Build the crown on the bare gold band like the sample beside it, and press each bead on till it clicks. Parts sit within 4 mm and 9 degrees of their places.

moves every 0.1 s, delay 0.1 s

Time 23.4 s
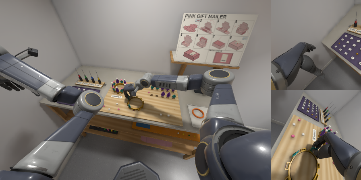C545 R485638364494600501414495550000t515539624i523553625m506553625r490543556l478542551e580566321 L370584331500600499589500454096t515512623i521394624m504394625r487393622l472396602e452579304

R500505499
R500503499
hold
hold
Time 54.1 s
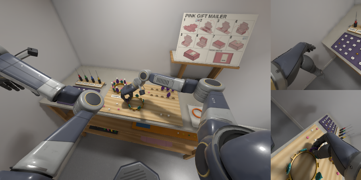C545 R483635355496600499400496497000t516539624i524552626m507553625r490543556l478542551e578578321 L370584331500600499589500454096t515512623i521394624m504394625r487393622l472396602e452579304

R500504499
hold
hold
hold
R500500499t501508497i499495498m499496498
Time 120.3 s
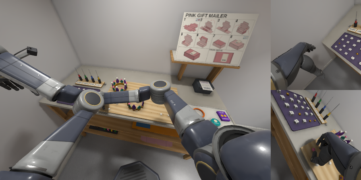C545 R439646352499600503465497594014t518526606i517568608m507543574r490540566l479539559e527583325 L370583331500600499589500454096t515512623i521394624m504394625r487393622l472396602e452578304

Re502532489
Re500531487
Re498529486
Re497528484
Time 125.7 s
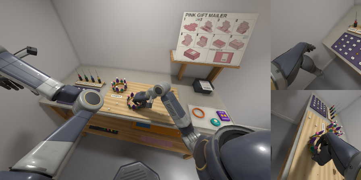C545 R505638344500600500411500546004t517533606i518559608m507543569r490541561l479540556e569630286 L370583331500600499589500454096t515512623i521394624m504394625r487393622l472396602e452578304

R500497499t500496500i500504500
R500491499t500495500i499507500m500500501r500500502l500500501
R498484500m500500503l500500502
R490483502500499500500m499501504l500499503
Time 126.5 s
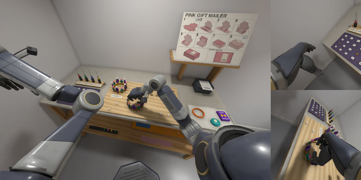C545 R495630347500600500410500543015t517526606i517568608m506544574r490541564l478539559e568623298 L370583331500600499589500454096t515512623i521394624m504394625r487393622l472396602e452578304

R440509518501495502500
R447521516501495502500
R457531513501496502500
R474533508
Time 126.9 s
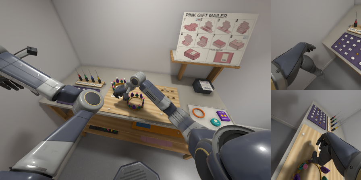C545 R470634355498600500407498536015t517526606i517568608m506543574r490541566l479539559e554617309 L370583331500600499589500455096t515512623i521394624m504394625r487393622l472396602e452578304

R489528503501499501500e495505496
R498517500e501503497
R501506499
R501501499501500500500
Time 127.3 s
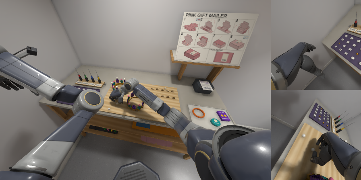C545 R463646358497600501406497534015t517526606i517568608m506543574r490541566l479539559e550617309 L370583331500600499589500454096t515512623i521394624m504394625r487393622l472396602e452578304

hold
R500500499t500504500i500496500
R501506499t500505500i500495500
R501512499i501495500
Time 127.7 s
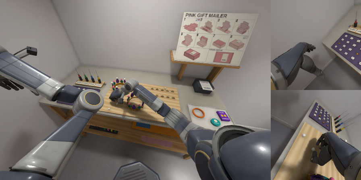C545 R463646358497600501406497534014t517527606i517567608m506543574r490541566l479539559e550618308 L370583331500600499589500455096t515512623i521394624m504394625r487393622l472396602e452578304

R501512499i501495500
R500508499i501495500
R500504499t500501500i500495500
R501502499t500503500i500495500
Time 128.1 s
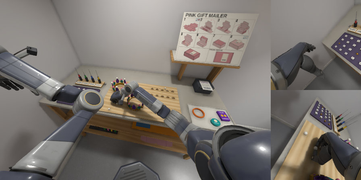C545 R463651358497600501406497534006t517531606i518561608m506543574r490541566l479539559e550619307 L370583331500600499589500454096t515512623i521394624m504394625r487393622l472396602e452578304

Rt500504500i500495500
Rt500501500i500498499
Rt500501499m500500498r500500498l500500498
Rm500500497r500500497
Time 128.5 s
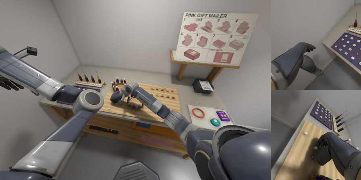C545 R463651358496600502406496534004t517532606i518559608m506543574r490541566l479539559e551620307 L370583331500600499589500455096t515512623i521394624m504394625r487393622l472396602e452578304

Rm500500497l500500497
R501500499m500500497r500500497
R501494499
R502486499
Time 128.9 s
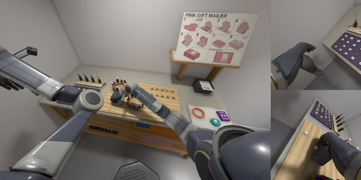C545 R463651358497600501406497534004t517533606i518559608m506544570r490541562l479539556e550619307 L370583331500600499589500454096t515512623i521394624m504394625r487393622l472396602e452578304

R504476499
R508468498
R519461497500502499500
R530459496499503498500
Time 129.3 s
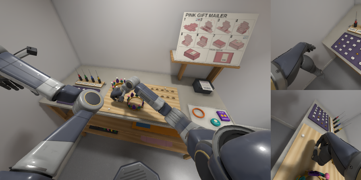C545 R465640357497600502406497534004t517533606i518559608m506543570r490541561l479539556e551617309 L370583331500600499589500454096t515512623i521394624m504394625r487393622l472396602e452578304

R536466496499503498500e519492504
R536478496499502498500e520496500
R528494497499502499500e515501495
R517505498
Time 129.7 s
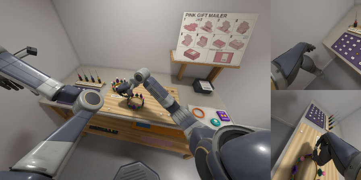C545 R480627356499600501408499538004t517533606i518559608m506543570r490541561l479539556e559615310 L370583331500600499589500454096t515512623i521394624m504394625r487393622l472396602e452578304

R507506498
R502502499500500499500
hold
hold
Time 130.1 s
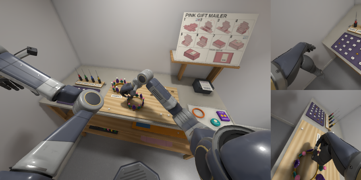C545 R483629356500600500408500539004t517533606i518559608m506543570r490541561l479539556e562616307 L370583331500600499589500454096t515512623i521394624m504394625r487393622l472396602e452578304

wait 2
R500500499
R500503499
R501505499
R501505499
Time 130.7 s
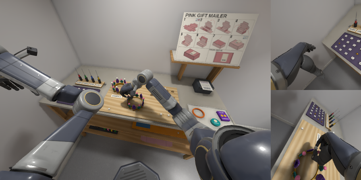C545 R483631356500600500408500539004t517533606i518559608m506543570r490541561l479539556e561617307 L370583331500600499589500454096t515512623i521394624m504394625r487393622l472396602e452578304

R500504499
R500504499
R500504499
R501504499
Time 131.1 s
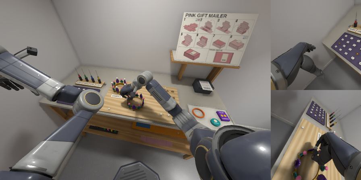C545 R483633356500600500408500539004t517533606i518559608m506543570r490541561l479539556e561618306 L370583331500600499589500454096t515512623i521394624m504394625r487393622l472396602e452578304

R501503499
R500501499
R500500499
hold
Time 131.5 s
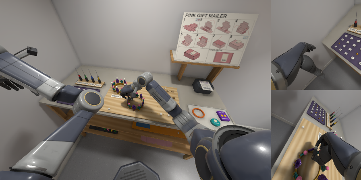C545 R483634356500600500408500539004t517533606i518559608m506543570r490541561l479539556e561618306 L370583331500600499589500454096t515512623i521394624m504394625r487393622l472396602e452578304

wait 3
R501500498
R501501498
hold
hold
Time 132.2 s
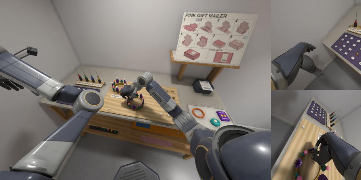C545 R483634356500600500408500539004t517533606i518559608m506543570r490541561l479539556e562619305 L370583331500600499589500454096t515512623i521394624m504394625r487393622l472396602e452578304

Rm500500499l500501499
R500499499i500499500
Ri500501500m500500501l500500501
R500498499t500498500i500502500m500500501l500499501
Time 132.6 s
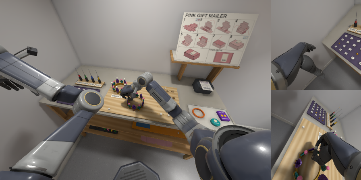C545 R483634356500600500408500539004t517533606i518559608m506544569r490541561l478540555e562619305 L370583331500600499589500454096t515512623i521394624m504394625r487393622l472396602e452578304

Rt500496501i500503500
Rt500495500i500504500
R500497499t500495500i499506500m500500501r500500502l501500501
R500491499t500497500m500500503l501500502
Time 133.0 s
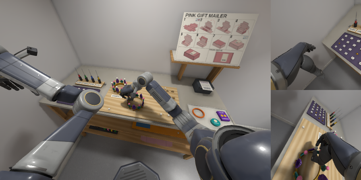C545 R483634356500600500408500539010t517528606i518563608m506543570r490541561l478539556e562618305 L370583331500600499589500454096t515512623i521394624m504394625r487393622l472396602e452578304

R499485499500501500500m500500503r500500502
R490487496500504501500m500500503r500500502l500500502
R479493492500508501500r500500502
R463506487501515501500r500500502
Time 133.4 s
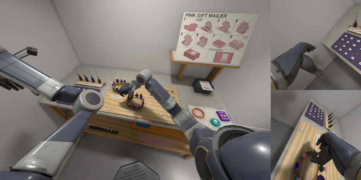C545 R480629355499600500410499543014t517526606i517567608m506543573r490541564l478539559e560617307 L370583331500600499589500454096t515512623i521394624m504394625r487393622l472396602e452578304

R450518483501520501500
R445527481501522501500e466508497
R448531482501521501500e466506496
R462530486502516501500
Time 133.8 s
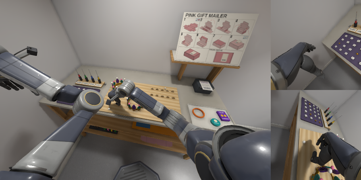C545 R459637348499600501426498567014t517526606i517567608m506543574r490541565l478539559e549619307 L370583331500600499589500455096t515512623i521394624m504394625r487393622l472396602e452578304

R477525491502510501500
R490514496501505501500
R498504498
R501500499
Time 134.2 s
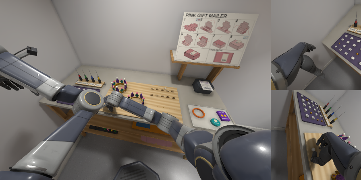C545 R450646346498600503436497576014t517526606i517567608m506543574r490541565l478539559e540621305 L370583331500600499589500454096t515512623i521394624m504394625r487393622l472396602e452578304

hold
R501501499t500504500i500496500
R501506499t500505500i501495500
R501512500i501495500
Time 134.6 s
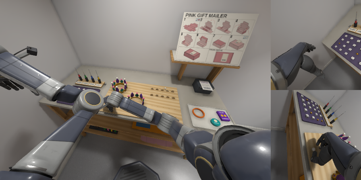C545 R450647345498600503435496576012t517528606i517566608m506543574r490541565l478539559e540622304 L370583331500600499589500454096t515512623i521394624m504394625r487393622l472396602e452578304

R501512500i501495500
R501508499t500502500i500495500
R501504499i500495500
Rt500503500i500495500
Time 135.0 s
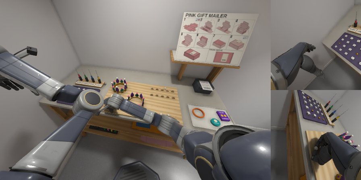C545 R450651346498600503435496576005t517531606i518560608m506543574r490541565l478539559e541623303 L370583331500600499589500454096t515512623i521394624m504394625r487393622l472396602e452578304

Rt500500499i500498499
R501502499t500500499m500500498r500500498l501500498
Rm500500497r500500497
Rt500502500i500497499m500500497l501500497
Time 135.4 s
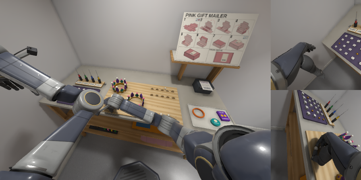C545 R450651346498600503435496576005t517531606i518559607m506543573r490541565l479539558e541623303 L370583331500600499589500455096t515512623i521394624m504394625r487393622l472396602e452578304

Rm500500497r500501498l500501498
R501500499
R501494499
R502488499
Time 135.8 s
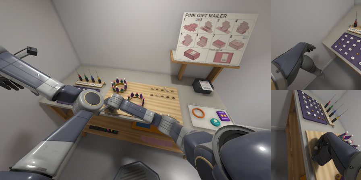C545 R450651346498600503435496576004t517533606i518559608m506543569r490541562l479540556e541623303 L370583331500600499589500455096t515512623i521394624m504394625r487393622l472396602e452578304

R510482499
R521479498
R536476497499499500500e522501500
R548474497499499499500
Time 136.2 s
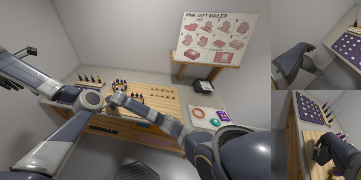C545 R457643345498600503435496576004t517532606i518559608m506543569r490541562l479540556e543623303 L370583331500600499589500454096t515512623i521394624m504394625r487393622l472396602e452578304

R555474497499499499500
R557476497498499499500
R556479496498499498500
R552483496
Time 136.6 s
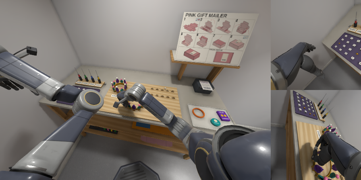C545 R480632344498600501434498575004t517532606i518559608m506543569r490541562l479540556e556625299 L370583331500600499589500454096t515512623i521394624m504394625r487393622l472396602e452578304

R541491497e520503488
R528498498499499499500
R514501499
hold
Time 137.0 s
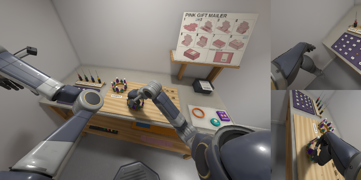C545 R495629343499600500433500575004t517532606i518559608m506543569r490541562l479540556e564627294 L370583331500600499589500454096t515512623i521394624m504394625r487393622l472396602e452578304

hold
hold
R500500499
R500502499
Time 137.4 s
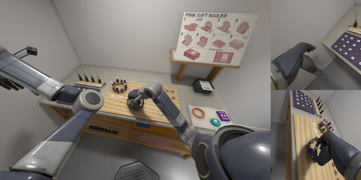C545 R496629343500600500433500574004t517532606i518559608m506543569r490541562l479540556e565627293 L370583331500600499589500454096t515512623i521394624m504394625r487393622l472396602e452578304

R500504498
R500505499
R500505499
R500505499
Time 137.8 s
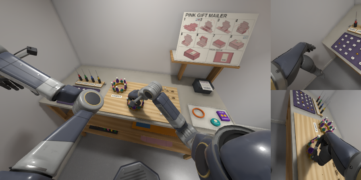C545 R495631343500600500433500574004t517532606i518559608m506543569r490541562l479540556e564628292 L370583331500600499589500454096t515512623i521394624m504394625r487393622l472396602e452578304

R500504499
R500504499
R501504499
hold
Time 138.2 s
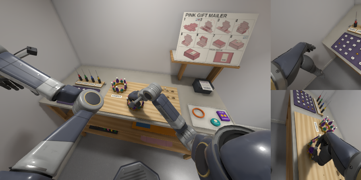C545 R495633343500600500433500574004t517532606i518559608m506543569r490541562l479540556e564629290 L370583331500600499589500454096t515512623i521394624m504394625r487393622l472396602e452578304

hold
Ri500498500m500500499r500500499l500500499
R500500499i500499500
R500499499t500499500i500500499m500500501r500500501l500500501
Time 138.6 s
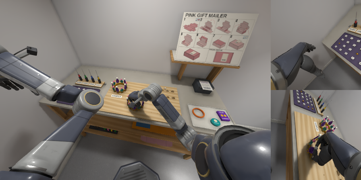C545 R495634343500600500433500574004t517533606i518559608m506543569r490541561l478540555e564629290 L370583331500600499589500455096t515512623i521394624m504394625r487393622l472396602e452578304

Rt500498500i500502499m500500501r500500501l500500501
R500499499t500496501i500503500
Rt500495501i500504500
R500497499t500495500i499507500m500500501r500500501l501500501
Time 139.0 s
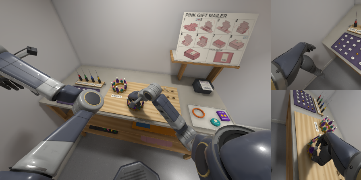C545 R495633343500600500433500574008t517530607i518561608m506543569r490541562l478540556e564629290 L370583331500600499589500454096t515512623i521394624m504394625r487393622l472396602e452578304

R500491499t500497499m500500503r500500502
R502485499m500500504l501499502
R510485497500502500500r500500502l500500502
R521491495500503500500l500500502
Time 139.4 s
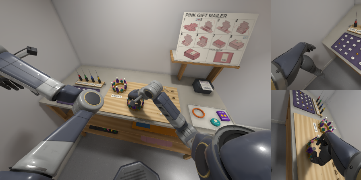C545 R496629343500600500433500575015t517526606i517567607m506543573r490541564l479539558e564628292 L370583331500600499589500454096t515512623i521394624m504394625r487393622l472396602e452578304

R538501492501504500500m500500501r500499501l500500501
R551510490501506501500r500499501e511519454
R558518488501507501500
R560522488501507500500
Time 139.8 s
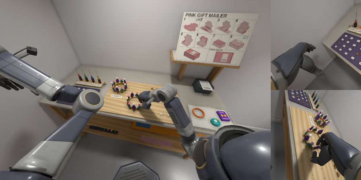C545 R514631340499600501440498580015t517526606i517568607m506543574r490540566l479539559e568632281 L370583331500600499589500454096t515512623i521394624m504394625r487393622l472396602e452578304

R558525489501507500500
R553526490501506500500
R540524492500505500500
R526520495500503499500
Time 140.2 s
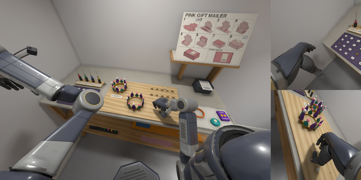C545 R538642335497600503448496585015t517526606i517568607m506543574r490540566l479539559e556640256 L370583331500600499589500454096t515512623i521394624m504394625r487393622l472396602e452578305

R513511497
hold
hold
R500500499
hold
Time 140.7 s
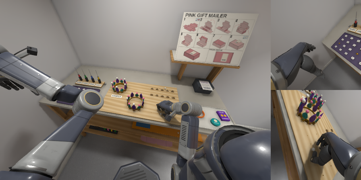C545 R543646335498600503449496586015t517526606i517568607m506543574r490540566l479539559e548641252 L370583331500600499589500454096t515512623i521394624m504394625r487393622l472396602e452578305

R500501499t500504500i500496500
R500507499t500505500
R500513500500501500500i500495500
R500512500i500495500
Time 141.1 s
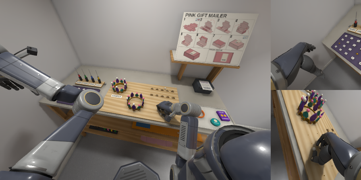C545 R543648335498600503449496586009t517529606i518564608m506543574r490540566l479539559e547641251 L370583331500600499589500454096t515512623i521394624m504394625r487393622l472396602e452578305

R500508499500500500500t500502500i501495500
R500504499i501495500
Rt500503500i500495500
R500502499i499500500
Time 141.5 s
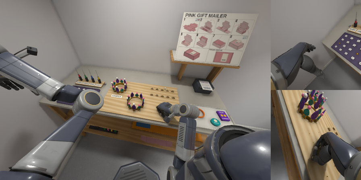C545 R543651335498600503450496586005t517531606i518560608m506543574r490540566l479539559e543641249 L370583331500600499589500454096t515512623i521394624m504394625r487393622l472396602e452578305

Rt500501499i500499499m500500499r500500499
Rm500500497r500500498l500500498
Rt500501500i500497500r500500497
Rm500500497l500500497
R500500499
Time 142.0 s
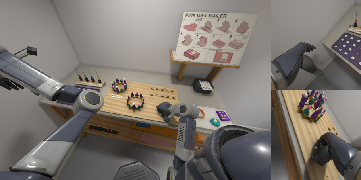C545 R543651335498600503450496586004t517532605i518559607m507543572r490540564l479539558e543641249 L370583331500600499589500454096t515512623i521394624m504394625r487393622l472396602e452578305

R501495499m500500498r500501498
R499488500
R490479504
R480472508
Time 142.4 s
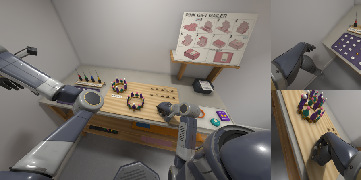C545 R543649335498600503450497586004t517532606i518559608m507543569r490541562l478539556e546641250 L370583331500600499589500454096t515512623i521394624m504394625r487393622l472396602e452578304

R467468516499499500500i500498498
R456468522498499499500
R451472525e539475569
R452476524499500500500e518473564
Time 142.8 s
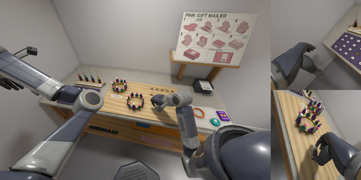C545 R529636342500600501449499586004t517532606i518559608m507543569r490541561l478539556e566637268 L370583331500600500589500455096t515512623i521394624m504394625r487393622l472396602e452578305

R461485518
R473494511
R487499505
hold
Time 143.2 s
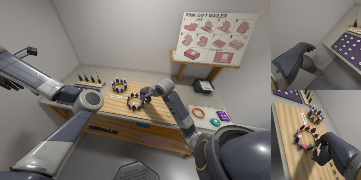C545 R512629350500600500449500586004t517532606i518559607m507543569r490541561l478539556e570628288 L370583331500600499589500454096t515512623i521394624m504394625r487393622l472396602e452578304

hold
hold
hold
R501502499
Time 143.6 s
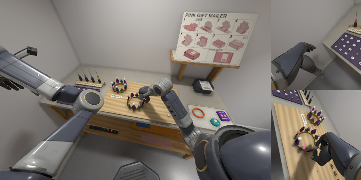C545 R511629351500600500449500586004t517532606i518559607m507543569r490541561l478539556e570628289 L370583331500600499589500454096t515512623i521394624m504394625r487393622l472396602e452578304

R502504499500499500500
R501505498
R500505498
R500504499
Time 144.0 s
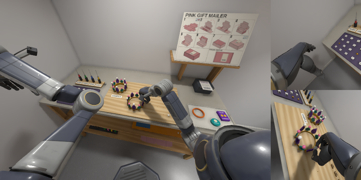C545 R512631351500600500448500585004t517532606i518559607m507543569r490541561l478539556e570629287 L370583331500600499589500454096t515512623i521394624m504394625r487393622l472396602e452578304

R501504499
R500504499
R500504499
R500503499
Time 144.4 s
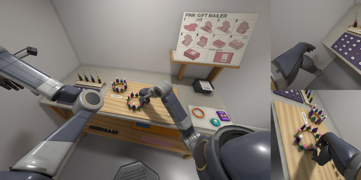C545 R512633350500600500448500585004t517532606i518559607m507543569r490541561l478539556e569630286 L370583331500600499589500454096t515512623i521394624m504394625r487393622l472396602e452578304

hold
hold
R500499499i500499500
hold
